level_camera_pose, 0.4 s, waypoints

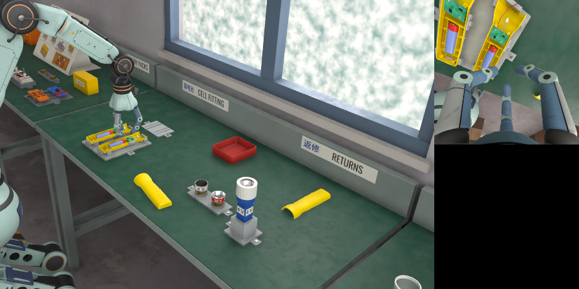R -300 765 1463, 0 100 0, 68 0 -74, 36, tips 0 -26 146, 23 13 147, -22 13 147. Base. Camera 866, 2 49 87, 100 -4 0
R425691616500600500568500426036t500500500i500500500m500500500 B500500500

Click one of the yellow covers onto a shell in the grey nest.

Rm499500500 B525449500
